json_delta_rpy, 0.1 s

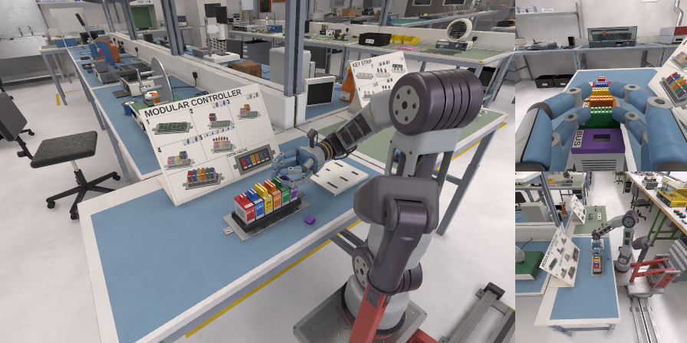R 605 106 109, -1 100 -8, 100 0 -1, 19, tips 18 -18 146, 18 17 146, -18 21 147, -18 -21 147. Base. Camera 137 493 520, 69 -46 -55, -57 -82 -4

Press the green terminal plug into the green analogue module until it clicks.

{"arm": {"position": {"x": -0.4, "y": 0.4, "z": 0.3}, "grip": 0.27, "thumb": {"thumb_x": 0.0, "thumb_y": -3.4, "thumb_z": 0.0}, "index": {"index_x": 0.0, "index_y": 3.3, "index_z": 0.0}, "middle": {"middle_x": 0.0, "middle_y": 4.0, "middle_z": 1.5}, "ring": {"ring_x": 0.0, "ring_y": -4.0, "ring_z": 2.0}}}
